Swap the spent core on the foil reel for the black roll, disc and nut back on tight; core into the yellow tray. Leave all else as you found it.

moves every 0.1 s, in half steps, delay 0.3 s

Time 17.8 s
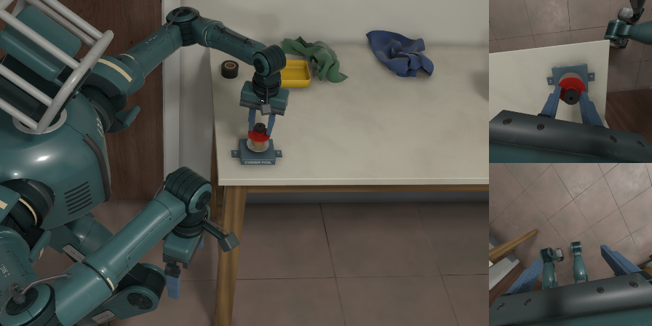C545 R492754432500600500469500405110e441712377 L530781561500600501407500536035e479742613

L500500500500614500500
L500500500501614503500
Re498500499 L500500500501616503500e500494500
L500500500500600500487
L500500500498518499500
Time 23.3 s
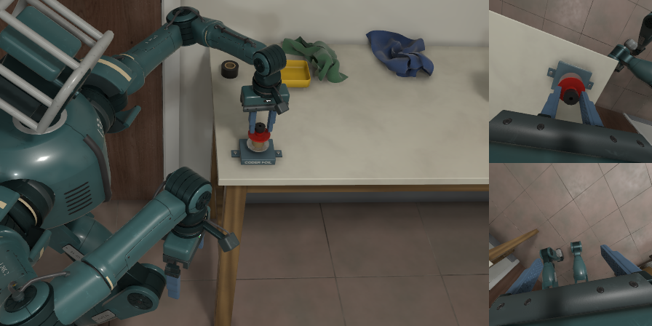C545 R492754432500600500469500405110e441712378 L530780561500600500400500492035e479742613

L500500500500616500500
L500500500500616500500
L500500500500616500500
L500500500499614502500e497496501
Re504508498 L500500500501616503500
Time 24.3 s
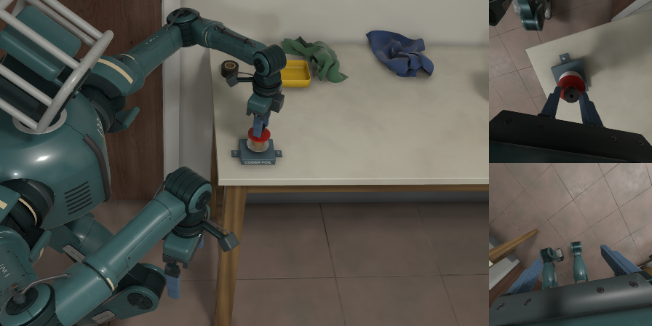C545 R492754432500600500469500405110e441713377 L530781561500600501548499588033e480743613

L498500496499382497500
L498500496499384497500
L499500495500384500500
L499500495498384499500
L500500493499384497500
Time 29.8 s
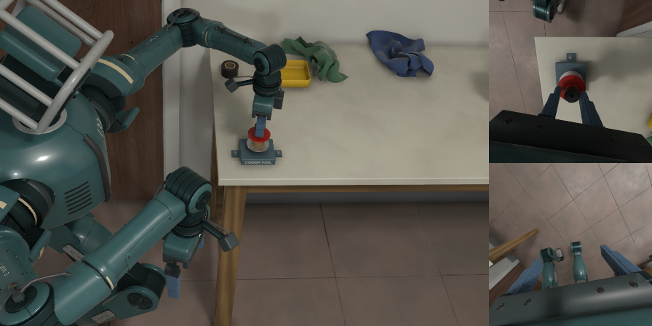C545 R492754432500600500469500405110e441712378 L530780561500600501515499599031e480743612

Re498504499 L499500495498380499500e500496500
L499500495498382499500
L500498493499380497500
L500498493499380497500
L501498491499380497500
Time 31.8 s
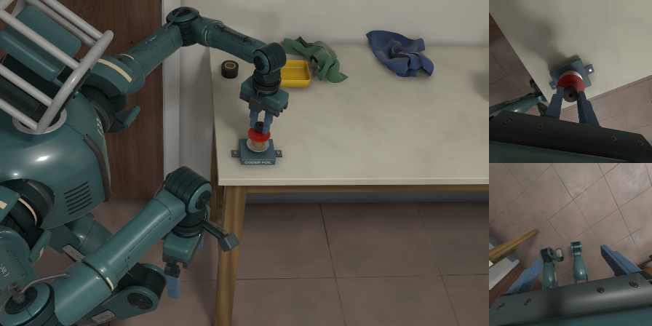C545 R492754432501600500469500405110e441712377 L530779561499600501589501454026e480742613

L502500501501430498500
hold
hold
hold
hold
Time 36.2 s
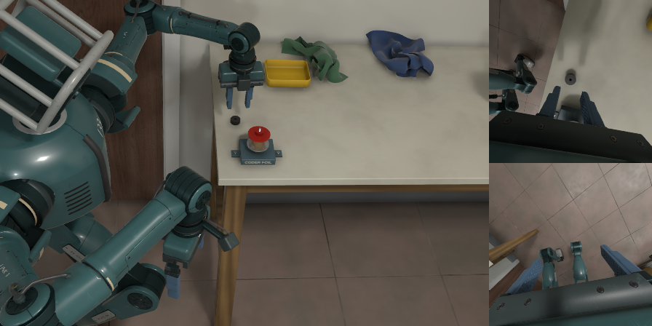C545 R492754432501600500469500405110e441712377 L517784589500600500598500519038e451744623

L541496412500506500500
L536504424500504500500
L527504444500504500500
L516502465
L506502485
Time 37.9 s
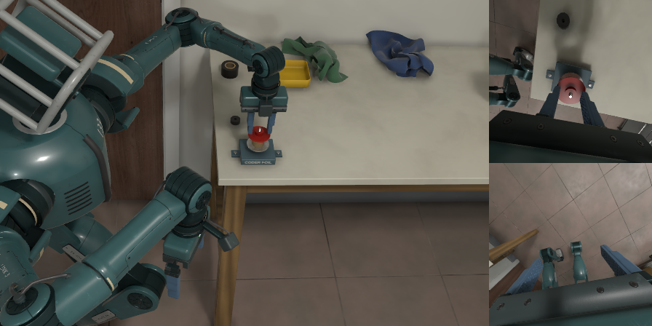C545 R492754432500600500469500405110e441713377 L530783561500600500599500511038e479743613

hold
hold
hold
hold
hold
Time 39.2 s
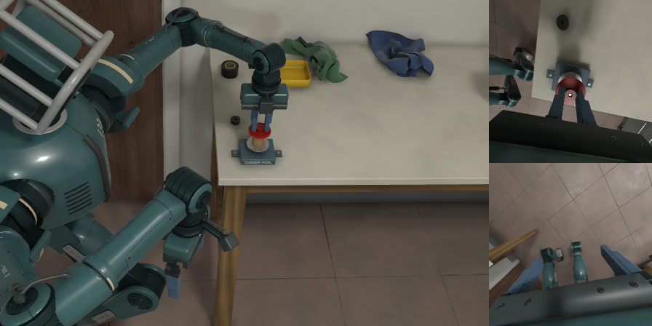C545 R492754432500600500469500405110e441712377 L530779562500600500600500510021e479742613

L527516579
L531526588500498500500
L530540586
L526558574
L519576553
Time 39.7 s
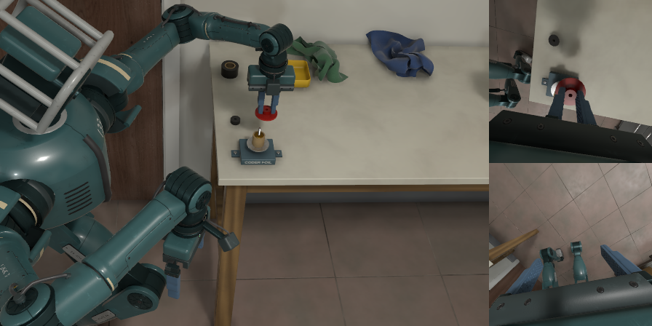C545 R492754432500600500469500405110e441712377 L534774574500600500600500510021e476741615

L513586533
L505574515
L500554504500502500500
L500536500
L500524500
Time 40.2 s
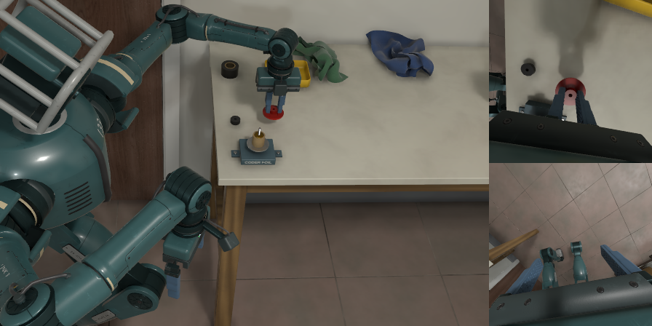C545 R492754432501600500469500405110e441712377 L541792591500600500599500511021e472744617

hold
hold
L500504500
hold
L500500500
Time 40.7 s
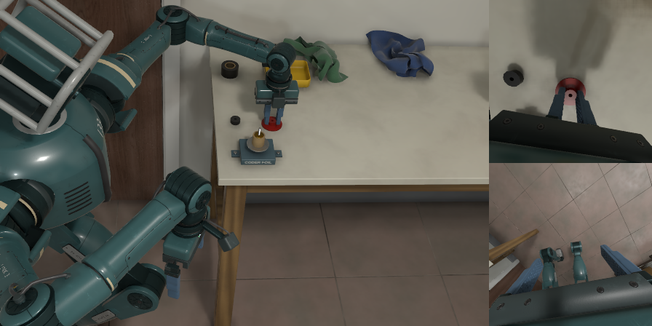C545 R492754432501600500469500405110e441712377 L541801592500600499600500510021e471744617

hold
hold
hold
L500500500500500500526
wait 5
L500498500
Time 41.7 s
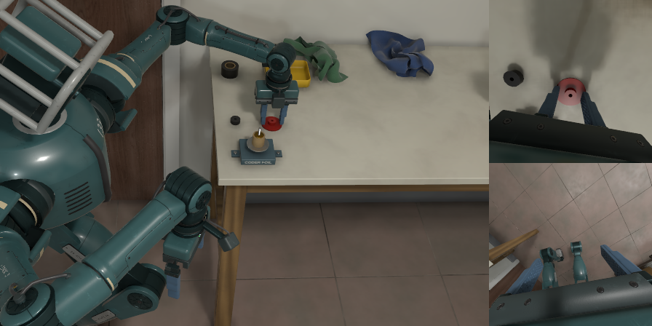C545 R492754432500600500469500405110e441712377 L541801592500600500600500510045e471745617

L500478500504504500500
L500450500509508501500
L500422496512514500500
L498406492516518500500
L491412476521522501500
L485432459523524497500
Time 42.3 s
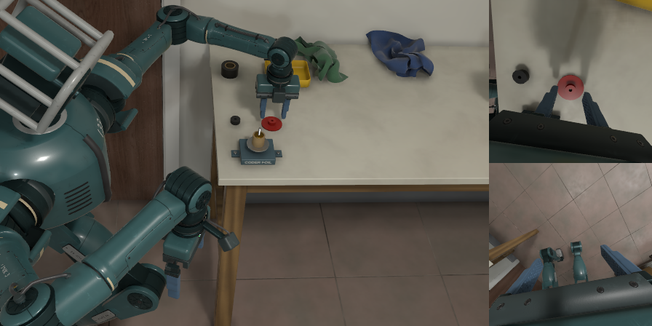C545 R492754432500600500469500405110e441712377 L541793592500600504600500506047e472744617

L479456441523526497500
L477474430523526497500
L474488422521526496500
L474498419521526496500e534480474
L475516432518522497500e530476476
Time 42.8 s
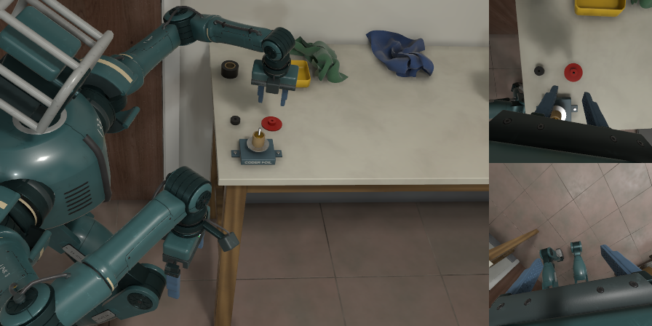C545 R492754432500600500469500405110e441712377 L537774581505597524598499483047e478742614

L481534447514516497500
L488554470507510500500
L496568488
L498562496
L499544497
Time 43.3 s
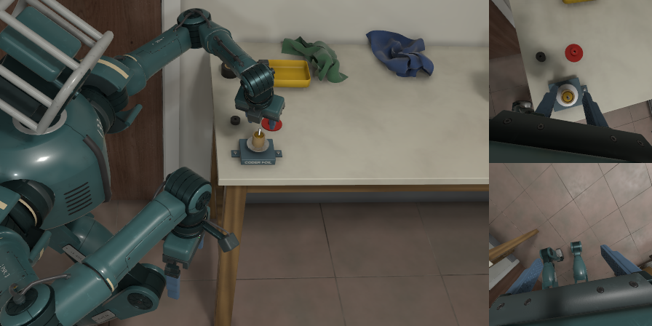C545 R492754432500600500469500405110e441713377 L531779563515591538593500463047e487739607

L500524500
hold
hold
L500500500500500500480
hold
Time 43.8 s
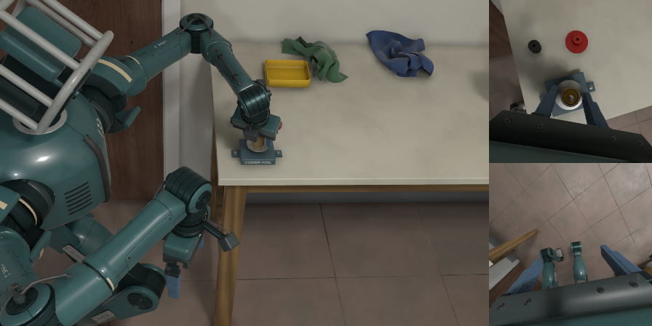C545 R492754432501600500469500405110e441713377 L530791562515591538593500463047e487743607

hold
hold
hold
hold
hold
hold
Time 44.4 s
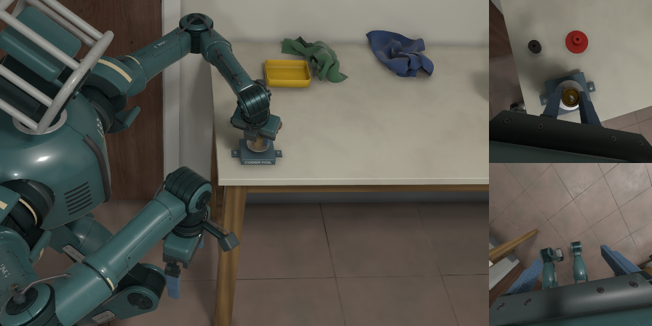C545 R492754432500600500469500405110e441713377 L530791562515591538593500463031e487743607

L500474500
L500448500
L500430500
L503424507e502474497
L509434528500504500500e486474508
L517454554500510500500e468486523
L522478581500514500500e453504532
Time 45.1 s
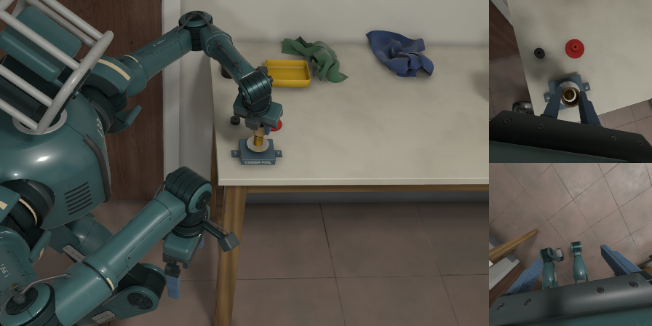C545 R492754432500600500469500405110e441713377 L530779563515591538593500463030e487741607

L528494598500516500500e443514536
L529504604502516501500e442518535
L529504604503516499500
L529502604501518498500
L529502604500518500500
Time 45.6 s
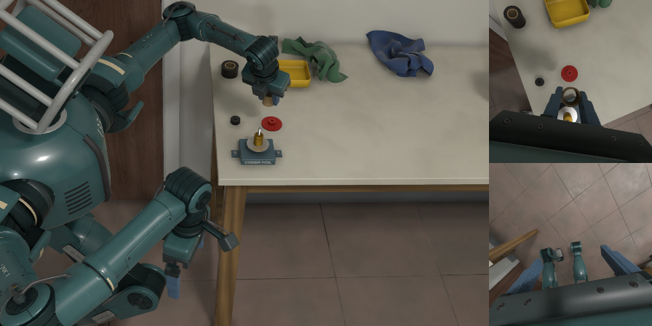C545 R492754432500600500469500405110e441712377 L536771582519592535588500452030e477739614

L530504606502518501500
L529504604503518499500
L529504604501518498500
L529502604500518500500
L529502604500518500500
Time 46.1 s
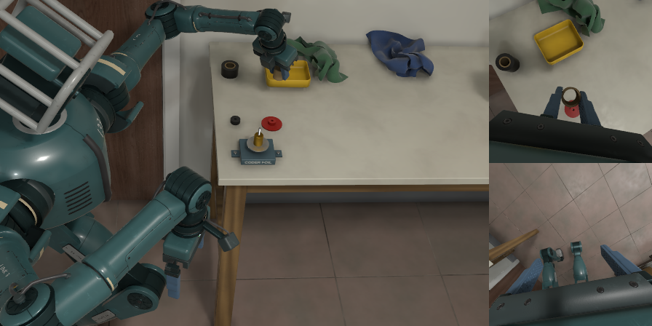C545 R492754432501600500469500405110e441712377 L544772611524592532579501438030e466743619

L529506599501516498500
L524520584503514499500
L519536562503512499500
L513542533
L506540510
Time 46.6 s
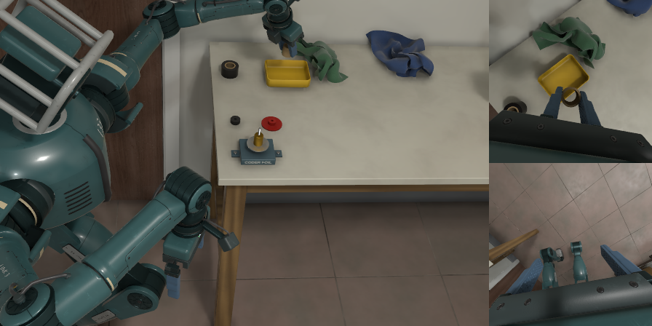C545 R492754432501600500469500405110e441712377 L552773639530592527568500426030e464743620

L502524501
hold
hold
hold
hold
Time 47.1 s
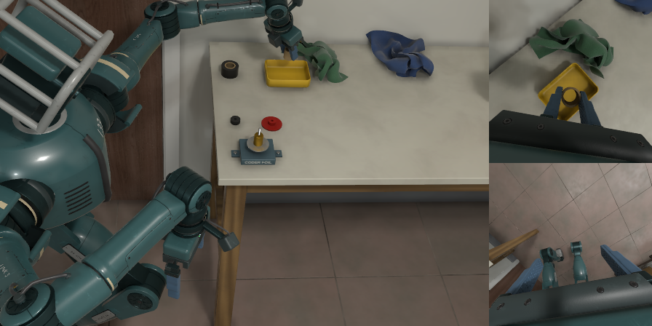C545 R492754432501600500469500405110e441712377 L554782646531591527565500424030e464743620

L501500498
hold
L501500498
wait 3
L500522500500502500500
L500544500
L500556500
L498558499
L498548499
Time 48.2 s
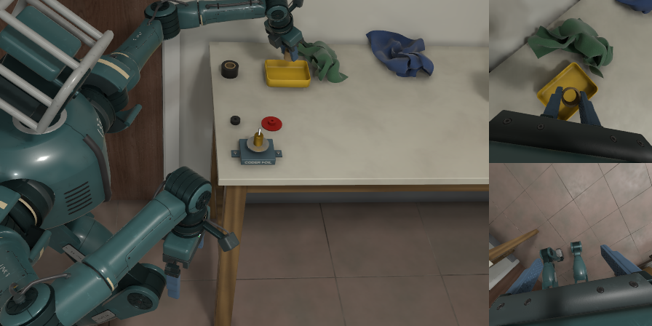C545 R492754432501600500469500405110e441712377 L555784645531591527564501424030e464743620

L500536500
L499526502
L499518502
L500508500
L500502500
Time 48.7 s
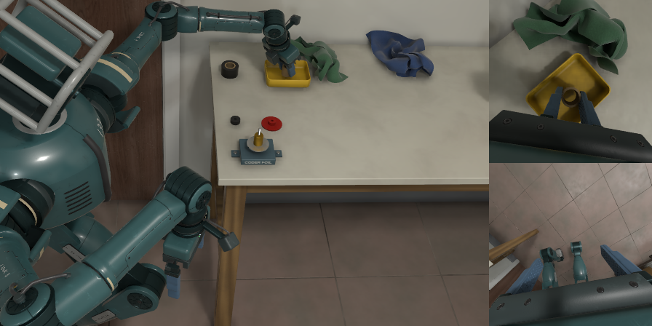C545 R492754432501600500469500405110e441712377 L554797645531591527564500423030e464744620

hold
hold
L500502500500500500514
hold
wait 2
L500484500
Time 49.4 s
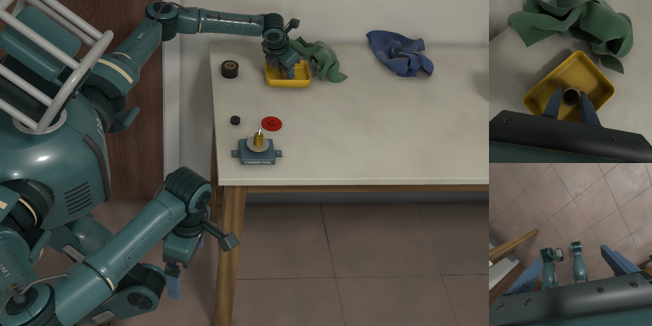C545 R492754432501600500469500405110e441712377 L554800645531591527564500424033e464744620

L501460498
L500436500
L500416500
L488416500498498503500
L469430500494500506500
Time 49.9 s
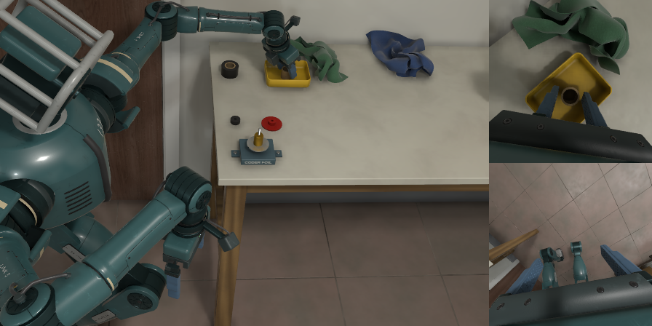C545 R492754432500600500469500405110e441712377 L554796645531591526564500423044e463744620

L443454501490500513532
L418482500484500519500
L402500500481500521500
Re500500500 L397506501479498523500e452514511
L398508500481498524500e455516508
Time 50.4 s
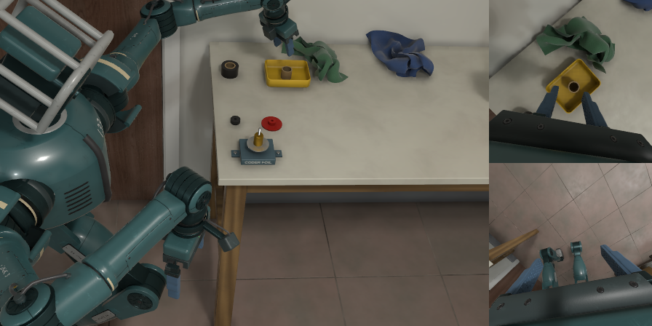C545 R492754432500600500469500405110e441712377 L547776645527594523564500423049e461743621

L401512499481500524500e452512506
L412520499483500520500e453508505
L437532500487500513500e461510502
L465540500492500509500
L484538500
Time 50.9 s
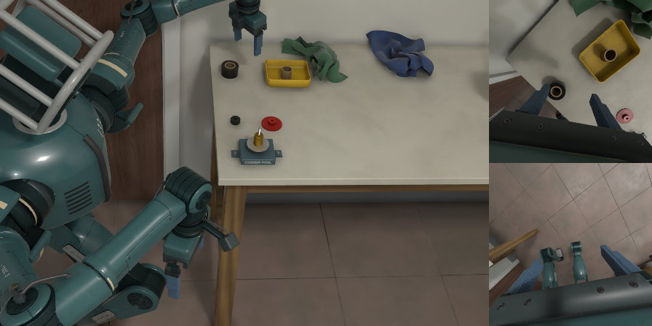C545 R492754432500600500469500405110e441712377 L520777645507600506564500423076e448746624

L493528500
hold
hold
L503500499
hold
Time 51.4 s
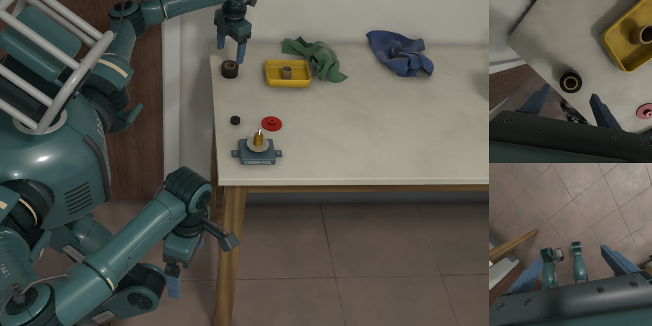C545 R492754432500600500469500405110e441713377 L510786645500600500565500424076e441748624

hold
hold
L502520504500500500496
L504542505
L502550504
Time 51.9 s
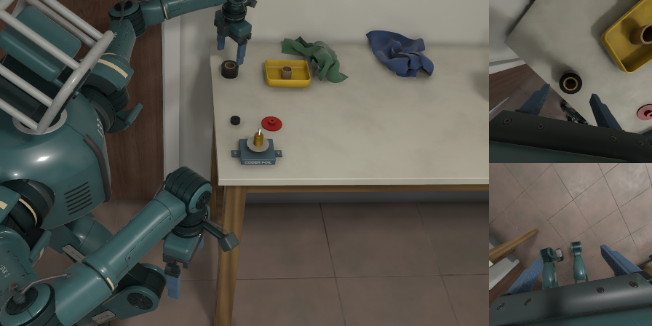C545 R492754432501600500469500405110e441712377 L511787645500600499565500424076e441748624

L501546503
L502538501
L500526500
L500512500
hold
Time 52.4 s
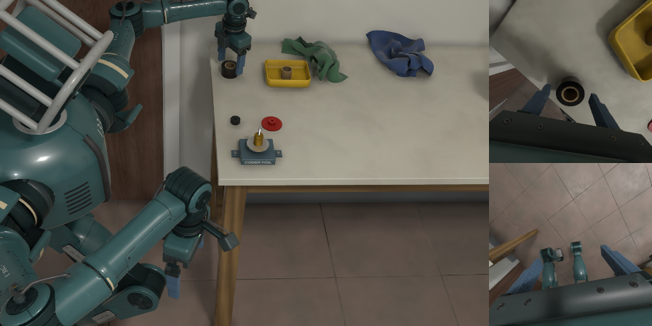C545 R492754432501600500469500405110e441713377 L511798646500600499565500424072e441748624

L500500500
L500500500502500501473
hold
hold
hold
hold
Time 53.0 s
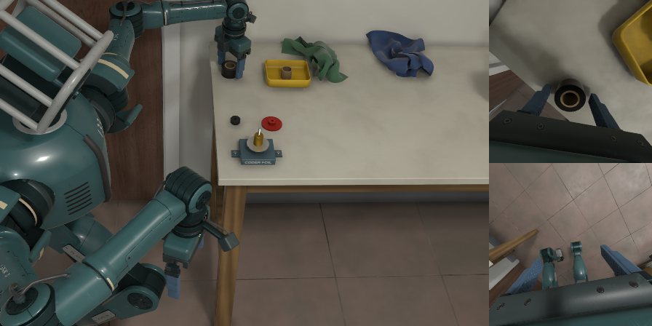C545 R492754432500600500469500405110e441713377 L512800646499600500565500424070e441748624

hold
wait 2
L500472500
L500442500
L502420497e510500499
L502410489498500499500
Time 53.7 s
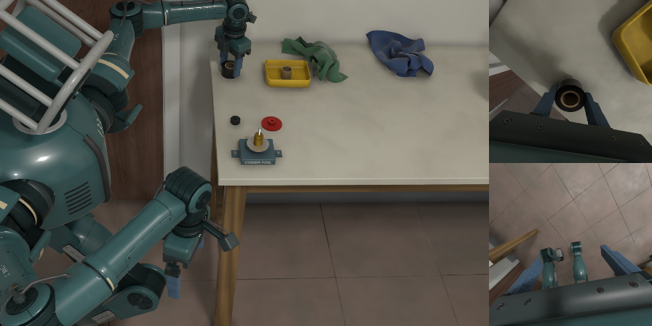C545 R492754432500600500469500405110e441713377 L512800646499600500565500424050e441748624

L507412469e513482501
Re498500499 L512428444e512470500
Re498500499 L519454421e510468499
L520478407e508470498
L521492403e508476498
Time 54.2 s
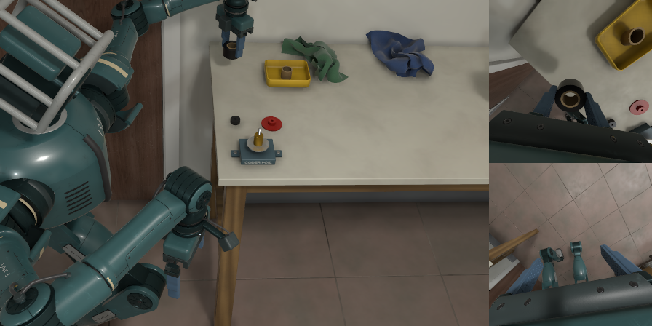C545 R492754432500600500469500405110e441712377 L512779643500600500565499424050e443746624

L522496401498500499500e515486498
L523498399e530498497
L523498399
L523496399498500499500
L523496399
